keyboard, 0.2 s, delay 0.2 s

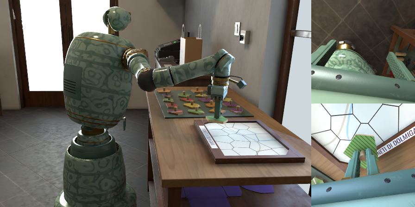R 250 355 1089, 0 100 1, -36 1 -93, 14. L -271 752 1943, 0 100 -1, 100 0 -9, 110. Base. Camera 1243, 0 28 96, 100 -2 0

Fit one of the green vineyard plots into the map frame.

R> f5 s19 x14
